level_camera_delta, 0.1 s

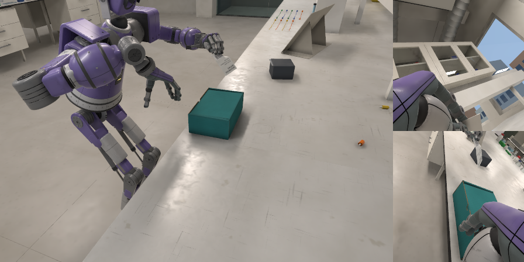R -137 440 872, -5 100 -5, 76 7 65, 96, tips 16 -12 123, 21 104 125, 4 106 126, -12 107 121. L 80 378 1201, 32 47 -82, -17 88 44, 0, tips 15 -42 124, 22 -53 125, 5 -52 125, -12 -47 120. Base. Camera 1479, -1 55 83, 100 2 0

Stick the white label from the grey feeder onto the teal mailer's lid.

R500500500500500500499t499500500i500501500m499500500r500500500 Lt501488495i499508497m500505498r500500500 B500500500
